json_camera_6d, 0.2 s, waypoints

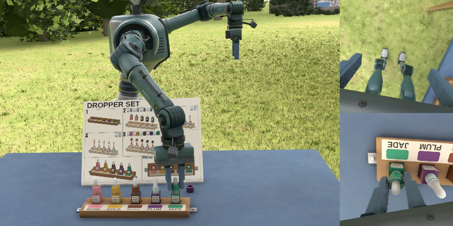R 16 214 1300, 5 97 25, -98 10 -19, 26. L 299 -263 1992, 4 97 25, -7 25 -96, 110. Base. Camera 612, -4 -97 -25
{"right": {"position": [0.016, 0.214, 1.300], "rotation": [0.205, 0.234, -0.950, -0.978, 0.097, -0.187], "gripper": 0.026}, "left": {"position": [0.299, -0.263, 1.992], "rotation": [0.996, -0.024, -0.082, -0.073, 0.255, -0.964], "gripper": 0.110}, "base": [0.000, 0.000, 0.000]}

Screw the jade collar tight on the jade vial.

{"right": {"position": [0.016, 0.214, 1.300], "rotation": [0.319, 0.220, -0.922, -0.946, 0.125, -0.298], "gripper": 0.014}, "left": {"position": [0.299, -0.263, 1.992], "rotation": [0.996, -0.024, -0.082, -0.073, 0.255, -0.964], "gripper": 0.110}, "base": [-0.001, 0.000, -0.001]}
